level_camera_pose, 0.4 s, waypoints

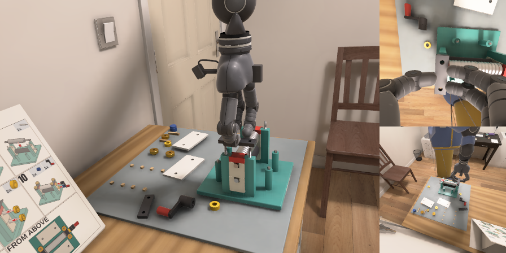R 76 275 577, 0 100 -1, 41 1 91, 14, tips 0 -21 160, 15 15 161, -15 15 161. Camera 429, -3 38 92, 100 8 0
R519569394500600499541501591014t500500500i500500500m500500500

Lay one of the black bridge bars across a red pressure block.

R519572394501600499541500591000t500507496i500494497m500494497
